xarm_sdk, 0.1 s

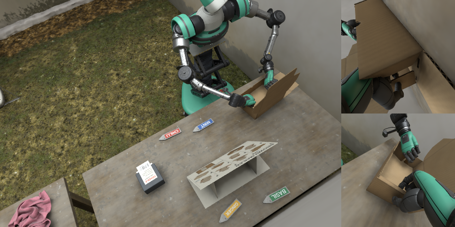R 595 -84 835, 0 10 -99, -10 99 10, 0, tips 16 39 124, 16 63 123, 7 45 58, -10 43 56, -22 42 51. L 611 158 829, 89 28 -37, -29 96 5, 0, tips 17 -37 106, 19 -51 108, 6 -45 63, -10 -43 56, -22 -42 51. Base. Camera 1143 -728 2049, -52 15 -84, 46 88 -13
right.set_servo_cartesian([594.8, -83.6, 835.1, 174.1, 0.7, -174.3])
right.set_gripper_position(3)
right.move_thumb(16.1, 38.7, 123.6)
right.move_index(15.9, 63.1, 123.4)
right.move_middle(6.6, 45.0, 57.8)
right.move_ring(-10.3, 43.3, 56.1)
right.move_little(-22.2, 42.1, 50.8)
left.set_servo_cartesian([611.4, 157.9, 828.6, 173.0, 68.3, -169.8])
left.set_gripper_position(0)
left.move_thumb(17.1, -36.9, 105.9)
left.move_index(19.5, -50.6, 107.9)
left.move_middle(6.5, -45.1, 62.8)
left.move_ring(-9.9, -43.1, 56.1)
left.move_little(-21.9, -41.8, 50.7)
base.move(0.0, 0.0, 0.0)

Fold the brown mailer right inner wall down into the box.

right.set_servo_cartesian([594.5, -80.6, 839.2, 176.0, -0.1, -174.3])
right.set_gripper_position(0)
right.move_thumb(16.1, 39.3, 122.5)
right.move_index(15.9, 64.6, 123.5)
right.move_middle(6.6, 44.9, 58.9)
right.move_ring(-10.4, 43.0, 56.2)
right.move_little(-21.8, 42.1, 50.8)
left.set_servo_cartesian([612.1, 159.5, 819.6, 172.7, 70.8, -170.1])
left.move_thumb(20.0, -56.1, 92.9)
left.move_index(23.4, -32.8, 92.9)
left.move_middle(6.5, -45.2, 62.9)
left.move_ring(-10.2, -42.5, 56.0)
left.move_little(-21.6, -41.8, 50.6)
